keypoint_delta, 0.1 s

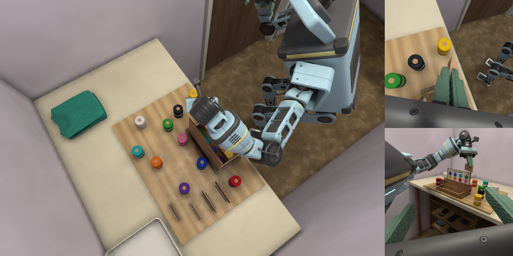R 316 808 873, -26 -2 -96, -92 -28 26, 110. L 40 814 403, -3 81 58, 100 0 5, 2. Base. Camera 1051, 1 94 33, 100 -1 0

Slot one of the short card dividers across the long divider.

R500500500 L521505486475500501485500496 B500500500
